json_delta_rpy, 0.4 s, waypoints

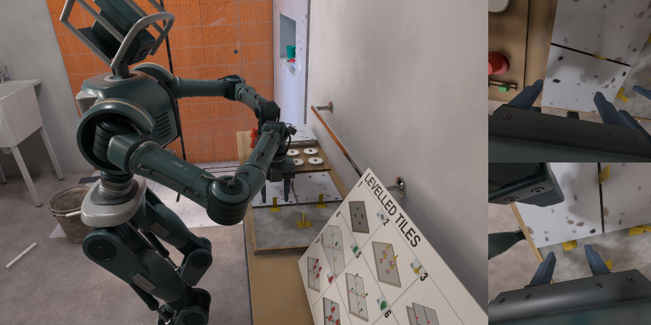R 438 -123 59, -1 -4 -100, 100 -1 -1, 55. L 441 20 68, 2 -10 -100, 3 -100 10, 98. Base. Camera 326 -987 635, 3 89 -46, 100 -6 -5

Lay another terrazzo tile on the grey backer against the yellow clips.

{"right": {"position": {"x": 18.1, "y": 19.1, "z": 18.8}, "rotation": {"roll": 2.2, "pitch": -0.1, "yaw": -13.1}, "grip": 1.00}, "left": {"position": {"x": 16.4, "y": 21.9, "z": 16.0}, "rotation": {"roll": 0.8, "pitch": -0.4, "yaw": -12.7}, "grip": 0.47}}
